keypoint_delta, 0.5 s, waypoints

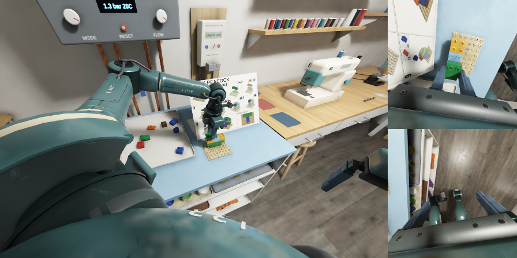R 348 291 91, 0 100 0, 73 0 -68, 110. L 83 428 440, 1 100 0, 29 0 -96, 30. Base. Head 43 42. Camera 1299, 0 67 74, 100 0 0

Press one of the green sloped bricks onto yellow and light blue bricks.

L501506501491500528508500470 B500500500 E499500
